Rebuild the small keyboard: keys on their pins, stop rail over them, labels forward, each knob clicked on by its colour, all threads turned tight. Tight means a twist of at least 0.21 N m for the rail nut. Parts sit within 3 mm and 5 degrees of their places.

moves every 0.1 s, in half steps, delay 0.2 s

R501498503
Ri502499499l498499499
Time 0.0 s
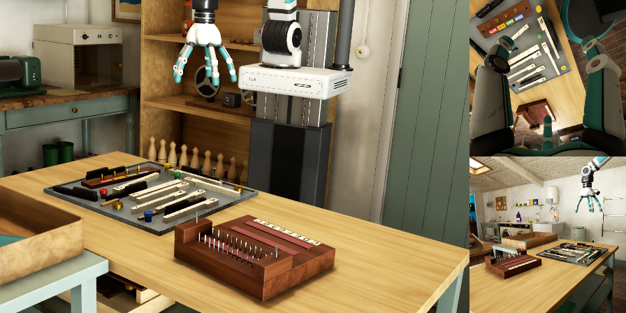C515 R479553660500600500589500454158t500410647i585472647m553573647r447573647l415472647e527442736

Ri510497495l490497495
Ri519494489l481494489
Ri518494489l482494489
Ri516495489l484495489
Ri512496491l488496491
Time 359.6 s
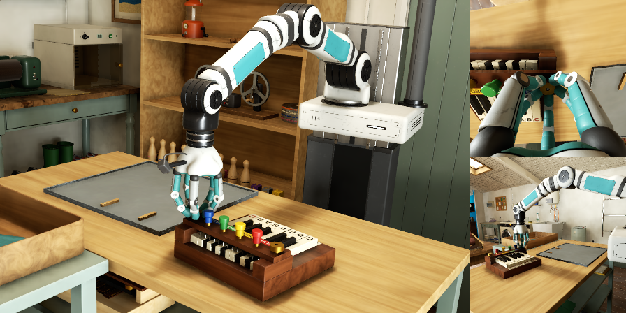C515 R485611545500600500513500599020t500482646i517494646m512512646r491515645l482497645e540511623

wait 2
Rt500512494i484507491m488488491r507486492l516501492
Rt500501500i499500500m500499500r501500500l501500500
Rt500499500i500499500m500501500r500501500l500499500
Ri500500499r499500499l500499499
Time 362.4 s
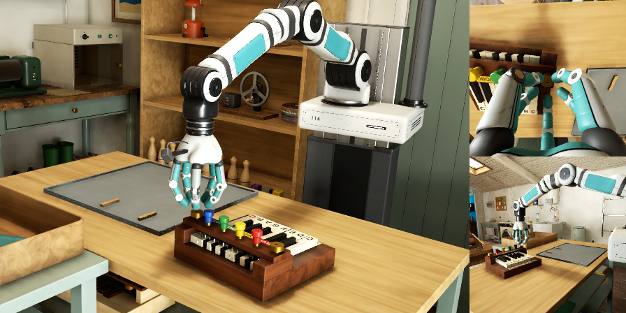C515 R485605545500600500503500600034t500475646i524492647m515520646r486520646l476492647e541508624

R499474502t500496500i504499500m502503500r497504500l496499500
R500448504t500493500i507498500m504506500r495507500l493498500
R505426509t500490500i510497500m506509500r493509500l490497500
R510420516t500489500i511496500m507510500r493510500l489496500
R521420530t500488500i512496500m507510500r493510500l488496500
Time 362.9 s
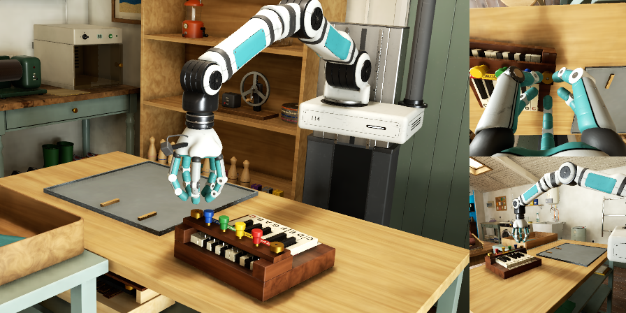C515 R485598545500600500503500600043t500470646i528491647m517524646r483524646l472491647e542504626

R533432550t500488500i512496500m507510500r493510500l488496500
R544448564t500491500i510497500m506508500r494508500l490497500
R549466573i506498500
R551480577
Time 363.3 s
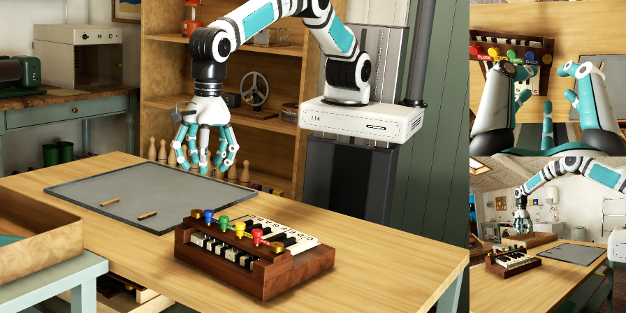C515 R490582553500600499503501600072t500455646i541486647m525535646r475535646l459486647e549487635

R553488578l499500500
R552492575
R547494568
R536496553
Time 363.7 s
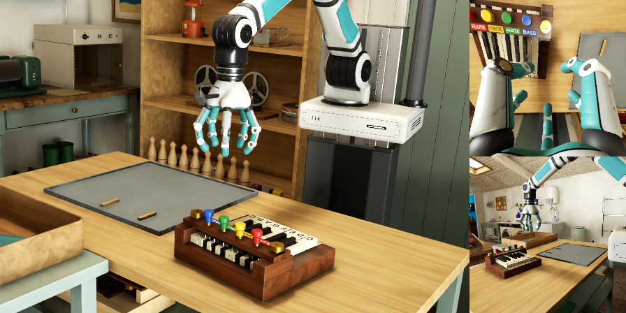C515 R502578569500600499503501600080t500452646i545485647m528539646r472539646l454485647e558473647

R523496538
R512498521
hold
hold
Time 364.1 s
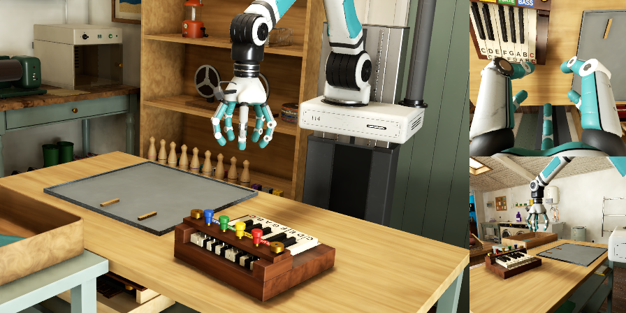C515 R509577580500600499503501600080t500452646i545485647m528539646r472539646l454485647e562468654

hold
hold
hold
hold
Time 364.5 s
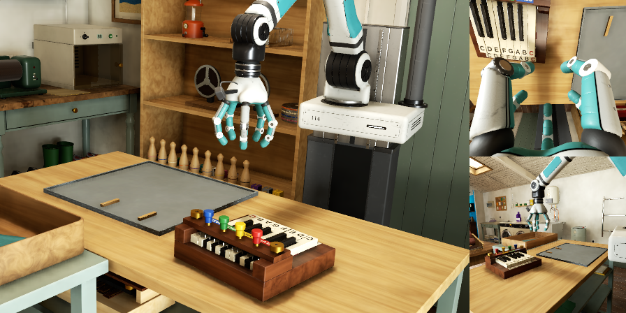C515 R509578580500600500503500600080t500452646i545485647m528539646r472539646l454485647e562468654

R501498503
hold
hold
hold
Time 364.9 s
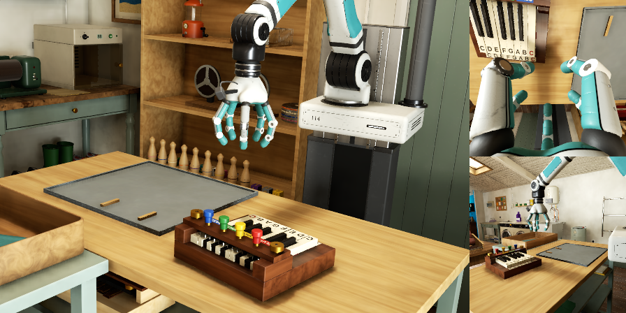C515 R509578580500600500503500600080t500452646i545485647m528539646r472539646l454485647e562468654

hold
hold
hold
hold
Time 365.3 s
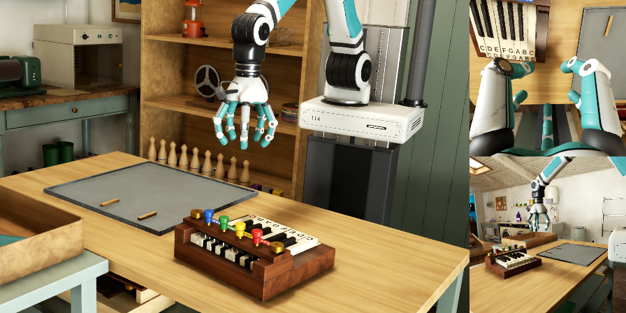C515 R509578580500600500503500600080t500452646i545485647m528539646r472539646l454485647e562468654

done
